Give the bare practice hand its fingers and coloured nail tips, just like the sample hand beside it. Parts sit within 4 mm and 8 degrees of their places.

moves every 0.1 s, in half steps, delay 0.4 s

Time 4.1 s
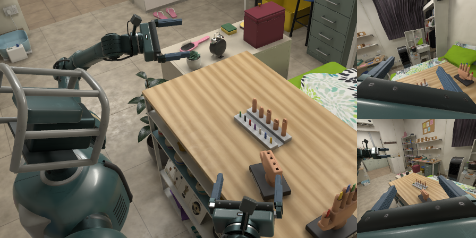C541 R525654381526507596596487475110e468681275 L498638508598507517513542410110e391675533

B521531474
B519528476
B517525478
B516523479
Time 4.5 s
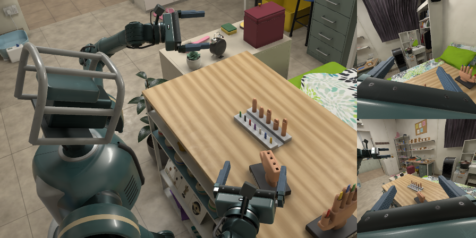C541 R530654388535507593593487466110e462681288 L514638517599507508504542409110e410675552

B514520482
B511517486
B509513489
B506509492
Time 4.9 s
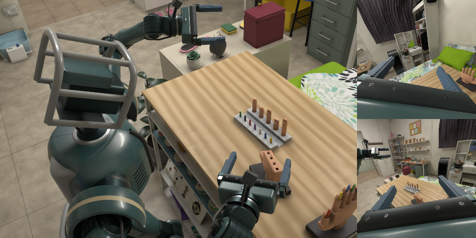C541 R533654393542507591590487459110e459681298 L527638522600507501498542409110e425675564

B504506495
hold
hold
hold
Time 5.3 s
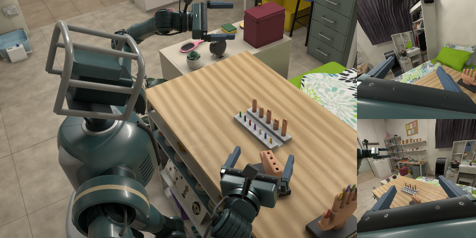C541 R535654395545507589589487456110e458681303 L534638525600507497495542409110e434675571

hold
hold
hold
L501502503497500501500
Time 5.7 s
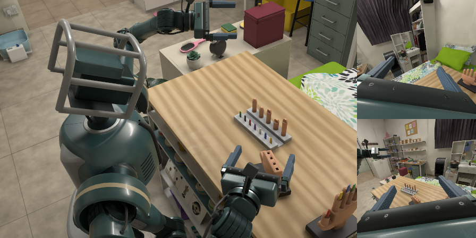C541 R535654395545507589589487456110e458681303 L534638525600507497494542409110e435675571

L505506508494498503500
L509514517487496506500
L514522524481494509500
L520532533474492513500
L524540538469490514500
Re501500498 L528548540462488517500e516524500
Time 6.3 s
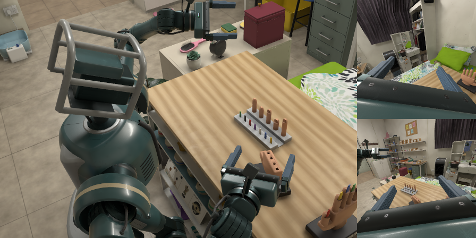C541 R535654396545507589589487456110e458681303 L535639527600508498495539408110e435676571

L531560542456484520500e522528502
L532570540452482523500e526528499
L534582536450482526500e524528498
Re498496499 L536590530448480530500e529526498
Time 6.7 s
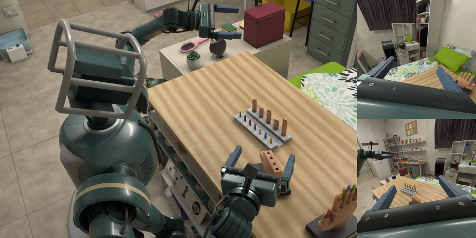C541 R535654396545507589589487456110e458681303 L539646534598518501498518402110e437680572

L536600521447478534500e538528495
L537606512446476536500e545526491
L536612503450474538500e542524492
L530614492453472540500e546518490
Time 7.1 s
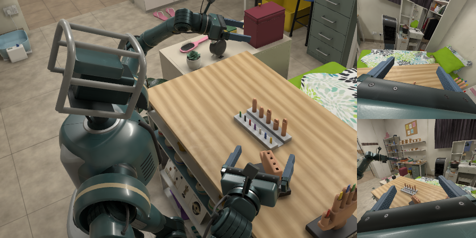C541 R535654396545507589589487456110e458682303 L547663542593536504511482402110e443686571

L526612483457472542500e553520485
L521610476462470545500e557514482
L515606471469468544500e555508481
L510598471476464544500e556500480
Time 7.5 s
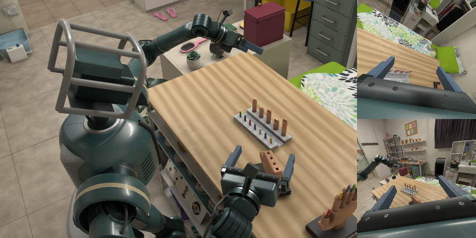C541 R535654396545507589589487456110e458682303 L554687544579561501537453420110e453691569

L506590471483464544500e557494478
L499580474489462542500e555488477
L493570480497462540500e554482476
L491556488505462535500e549478476
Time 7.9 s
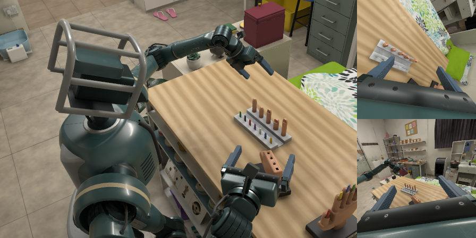C541 R536654396545507589589487456110e458681303 L558707539559581497566451443110e462693566

L490546497509460531500e549480473
L488534505513460529500e543474474
L489524510518462525500e541474473
L489514514521464519500e539472474
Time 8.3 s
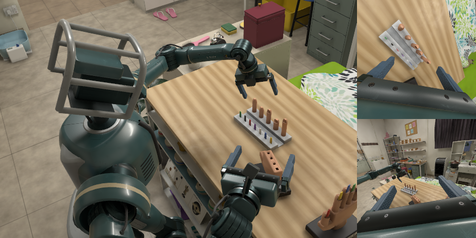C541 R535654396545507589589487456110e458681303 L558727533527596505593475472110e477689559

L489506519523466516500e529470478
L491496523523470512500e523472481
L492492521521472508500e523478481
L493490519519476507500e515478483
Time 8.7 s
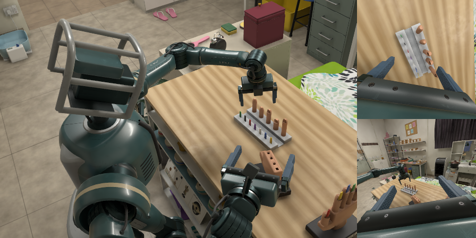C541 R535654396545507589589487456110e458682303 L556733535504598521600496500110e486684554

L495490520519480504500e516476484
L495490516515484502500e512482488
L496490511511488502500e507488492
L498494508506492501500
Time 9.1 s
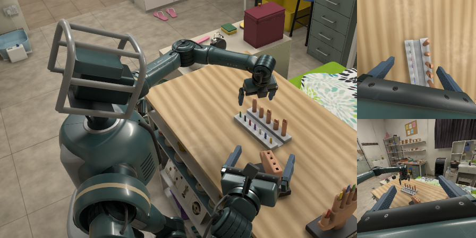C541 R535654396545507589589487456110e458681303 L554732539490593536597502523110e491678550

hold
hold
L502502501500500500460
L513516505500500500460
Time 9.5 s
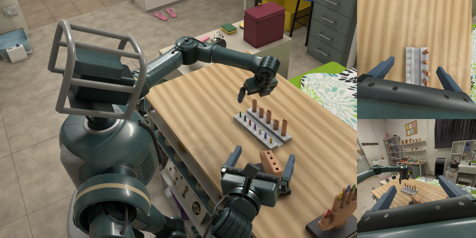C541 R535654396545507589589487456110e458681303 L553730543484589544594500533110e492676548

L528536512500500500460
L542554520500500500460
L549560524500500500460
L541552522500500500460
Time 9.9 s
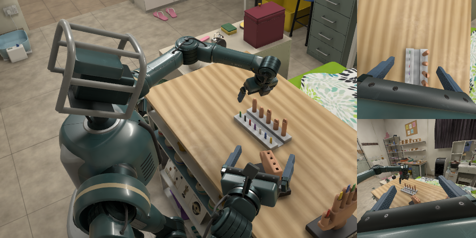C541 R535654396545507589589487456110e458681303 L553730543484588544594500534102e493676547

L527536514501500498465
L515518506
hold
hold
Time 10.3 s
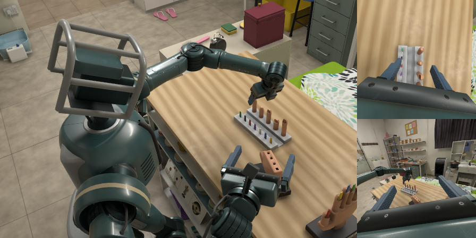C541 R536654396545507589589487456110e458681303 L562742547483588544594501535066e499682539

hold
hold
hold
hold
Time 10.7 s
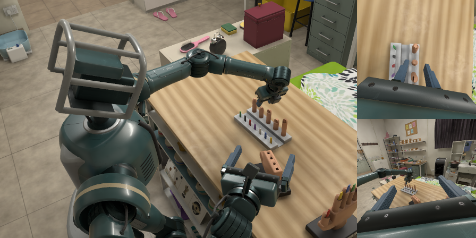C541 R535654396545507589589487456110e458681303 L565745549484588544594500535036e501683538

L495518509
L489538514502500501493
L491548511
L498546503
L500540500
L500532500
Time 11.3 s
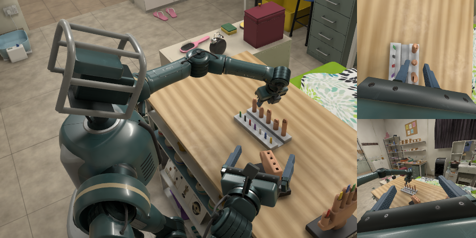C541 R535654395545507589589487456110e458681303 L564747550484588545594500535036e500685538

L498518499
hold
hold
L499500502501500498471
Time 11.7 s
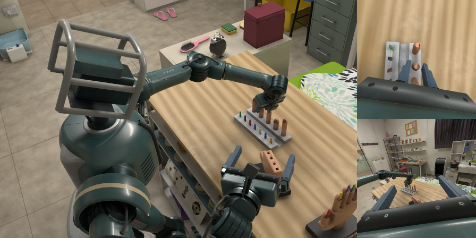C541 R535654396545507589589487456110e458681303 L563757551483588545594500535029e501689537

hold
hold
hold
hold
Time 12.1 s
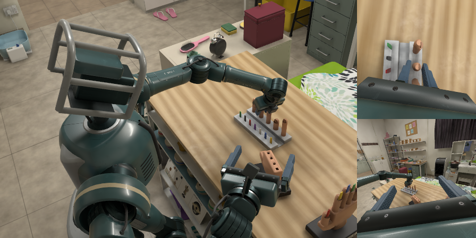C541 R535654396545507589589487456110e458681303 L563758551483588545594500534029e500690537

hold
L500490500
L500478500
L502470501
L501462498
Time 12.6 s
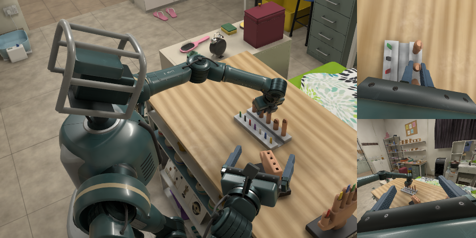C541 R535654396545507589589487456110e458681303 L563758551484588545594499534018e500690537

L500442493
L500424484499504502500
L502430469499532502500
L506448455502562501500
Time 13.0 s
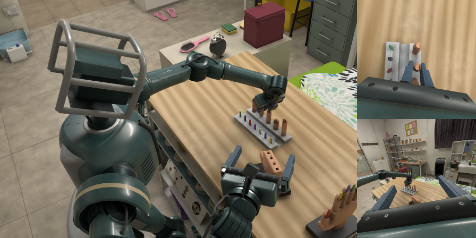C541 R535654396545507589589487456110e458681303 L563753551484588545594499534018e500687539

L506468443502580501500
L507480432500588500500e473476530
L508486423500592500500e471480529
L508488419500592500500e478486522
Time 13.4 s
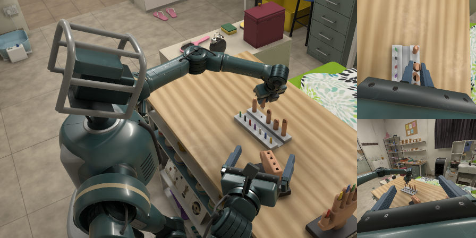C541 R536654396545507589589487456110e458681303 L564739546491588547598500518018e497679543

L506490415499592502500
L505488417499592502500
L503488416497590501500
L503488413497592501500
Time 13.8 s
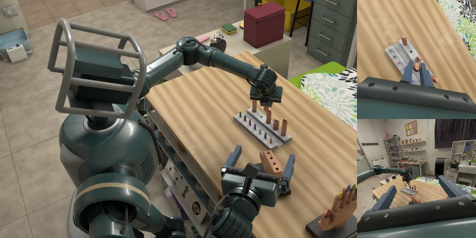C541 R535654396545507589589487456110e458681303 L565735530522587543589501454018e491675549

L501488412500592500500e491492507
L499488411500592500500
L496488412500592500500
L494490413500594500500
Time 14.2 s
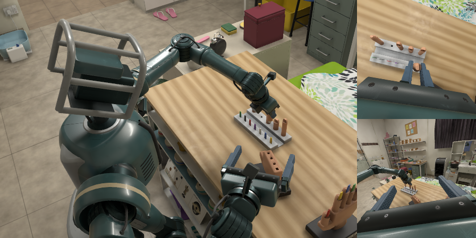C541 R535654396545507589589487456110e458681303 L566732512543588519539501408018e487675552

L494488413500594500500
L492488416500592500500
L489488417500592500500
L488488418500592500500
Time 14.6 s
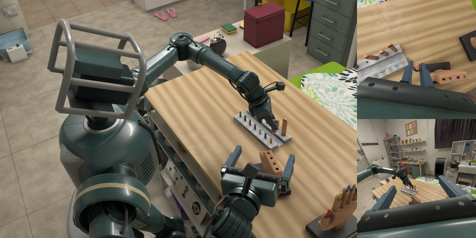C541 R535654396545507589589487456110e458681303 L566730493545588488471501404018e488674552

L487488423500590500500
L490488431500582500500
L492492451498560499500e532502454
L493496468498536499500
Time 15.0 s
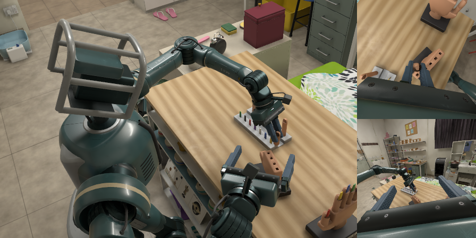C541 R535654396545507589589487456110e458681303 L564727474526589462417501445018e495677544

L496498486500516500500
L499498497500506500500
hold
hold
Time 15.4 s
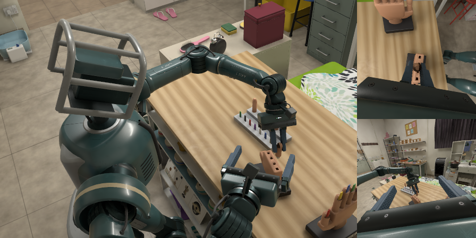C541 R536654395545507589589487456110e458681303 L562726461503589454400500493018e503678534

hold
hold
hold
L496500486
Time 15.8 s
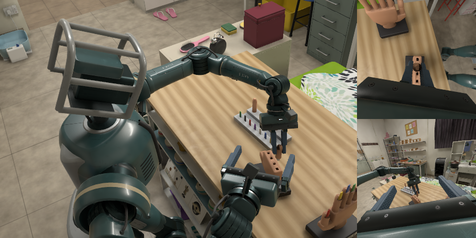C541 R535654396545507589589487456110e458681303 L562725460501589454400500498018e503678534

L493502473501500498500
L492508470
L494512478
L498516487
L500516496500498500500
L500514500
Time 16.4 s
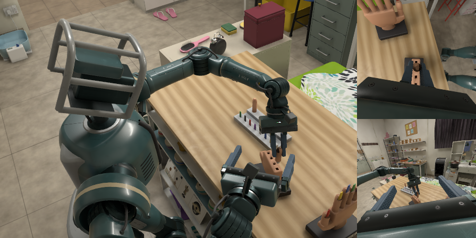C541 R535654395545507589589487456110e458681303 L560726456502589454400501498018e504678532

L499512502
L499510502
L501510503
L501510503
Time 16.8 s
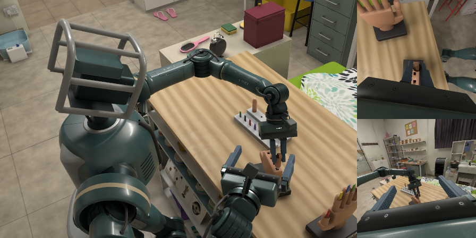C541 R535654396545507589589487456110e458681303 L560729454502589454400501497018e505680531

L500510500
hold
hold
hold
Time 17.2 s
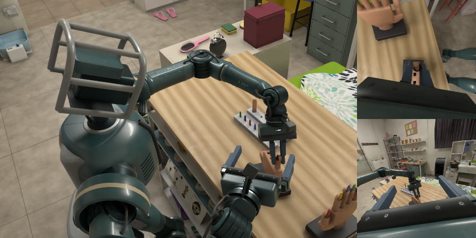C541 R535654395545507589589487456110e458681303 L560731454502589454400501497018e504681531

L500504500
L500510500500500500512
hold
hold
L502500501
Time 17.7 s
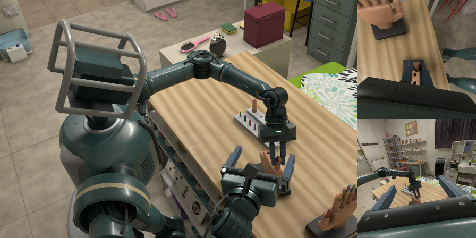C541 R535654396545507589589487456110e458681303 L560732454502589454400501497018e505681531

L500496500
L500474500
L500454507500494500506
L504466537498462499500
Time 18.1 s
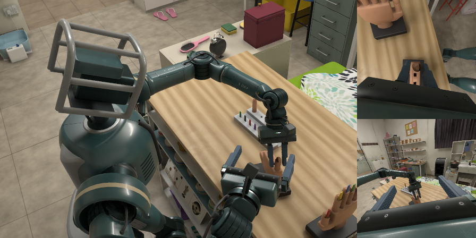C541 R535654396545507589589487456110e458681303 L560734454502589454400501497030e505682531

L510492569498428496500
L510510589498412496500
L510512594498406496500
L510514594495404497500
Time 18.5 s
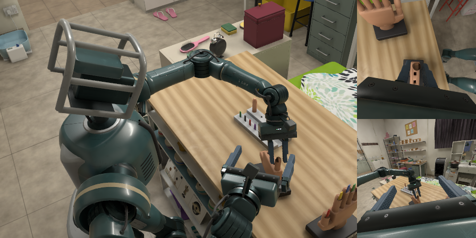C541 R536654395545507589589487456110e458681303 L560727456505589454400501492035e502679535

L509514598495402497500
L506514599498404496500e467488529
L505512601498404496500
L504512600498404496500
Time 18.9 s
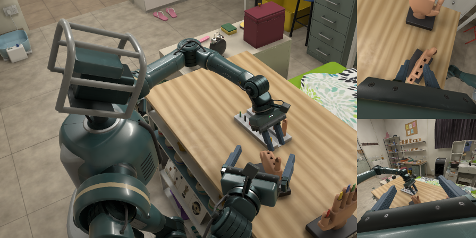C541 R535654396545507589589487456110e458681303 L563729475536587466426504432036e490676550

L502514603498402496500
L500516602499404497500
L496516602501404498500
L494514601504404498500e518500485
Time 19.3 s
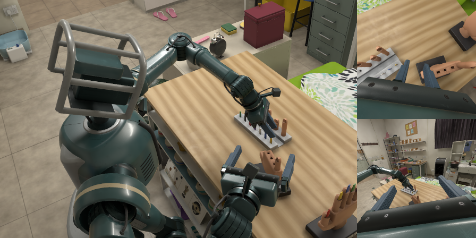C541 R535654396545507589589487456110e458682303 L564731494552585492480503402036e485675554

L490514599504404498500
L489512598505404499500
L488514595504404500500
L487514592504404498500
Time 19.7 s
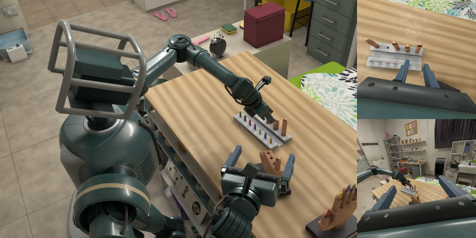C541 R535654396545507589589487456110e458682303 L563735519545583533557502418036e487677553

L487514590504406498500
L487512585505410499500
L487512573505418499500
L491508555503438499500
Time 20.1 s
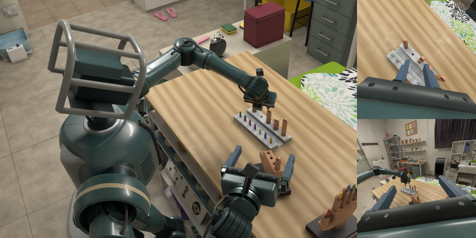C541 R535654396545507589589487456110e458682303 L561737540512581557597502476036e492680548

L494504534501462498500
L497502517501482498500
hold
hold
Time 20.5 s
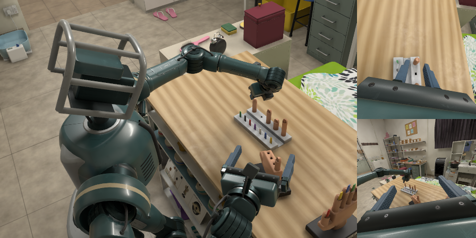C541 R536654396545507589589487456110e458682303 L558740557475579556592500540036e499684540

hold
hold
hold
hold
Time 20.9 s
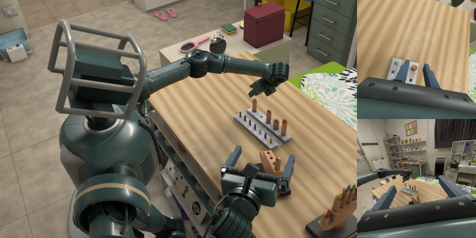C541 R535654396545507589589487456110e458682303 L557740560469579553586500551036e500684538

L500520500
L499542502502502501492
L499550502
L500546500
L503538499
L500532500
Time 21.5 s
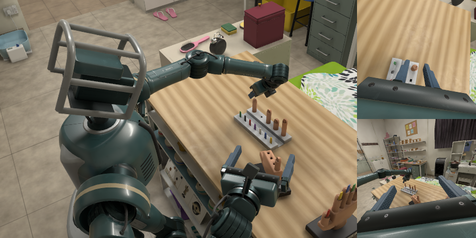C541 R535654396545507589589487456110e458682303 L557745561470579553587500550036e500686538

L500518500
hold
hold
L501500498500500500472
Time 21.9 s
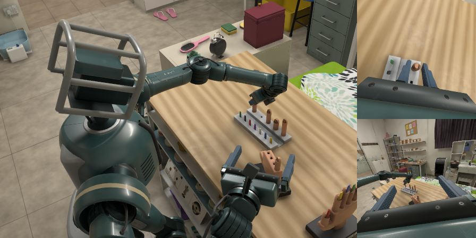C541 R535654396545507589589487456110e458682303 L557753561470579554587500550028e501691536

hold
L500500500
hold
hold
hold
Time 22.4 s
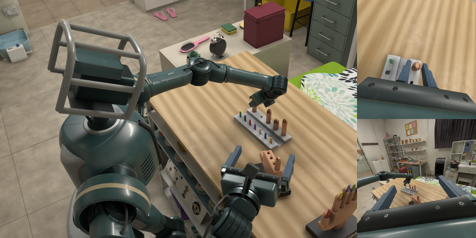C541 R535654396545507589589487456110e458682303 L557754560470579554587499550020e501691535

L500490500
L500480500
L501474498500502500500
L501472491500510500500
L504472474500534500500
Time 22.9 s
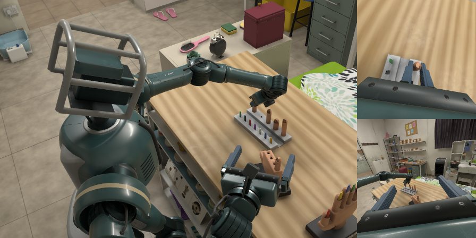C541 R536654396545507589589487456110e458682303 L557753561470579554587500550018e501691536

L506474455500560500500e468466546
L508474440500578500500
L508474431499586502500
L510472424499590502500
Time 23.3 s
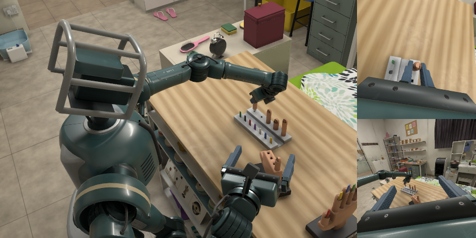C541 R536654396545507589589487456110e458682303 L558748558476579557592499539019e499687540

L512472421500590500500
L511470418500592500500
L509472417499592502500
L506470415499590502500e461482530
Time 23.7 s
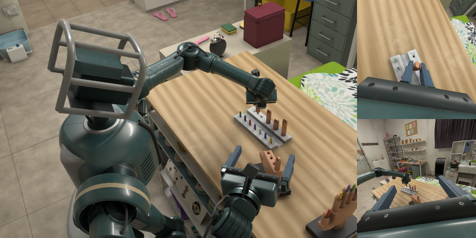C541 R535654396545507589589487456110e458681303 L560742544513579560598500478018e491681550

L504472414498590499500e464484525
L504472411498592499500e466484522
L503472413500590500500
L498472413499592502500
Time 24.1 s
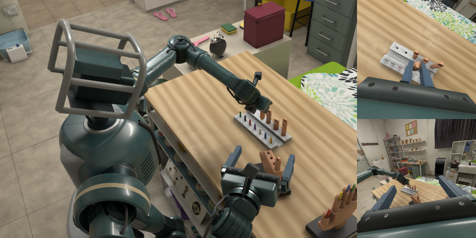C541 R535654396545507589589487456110e458681303 L562736526547579538562501421018e483677556

L495472414499592502500
L494470413500592500500
L493470414500590500500e512486491
L491472413500592500500
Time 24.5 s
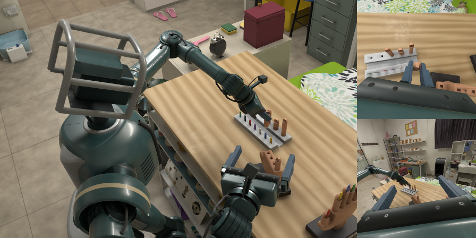C541 R535654396545507589589487456110e458682303 L562730509561579505506501400018e478675559

L489472417500592500500
L485474419500592500500
L484476425500588500500
L487492443500564500500
